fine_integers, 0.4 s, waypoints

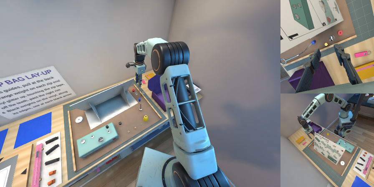R 551 345 989, -4 4 -100, 77 63 -1, 46. Base. Camera -5 158 1525, 63 19 -75, 29 -96 0
55136,34507,98854,-13224,-27901,-249,4573,0,0,0

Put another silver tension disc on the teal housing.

56535,37019,84989,-17363,-25626,-334,4573,-4,4,0
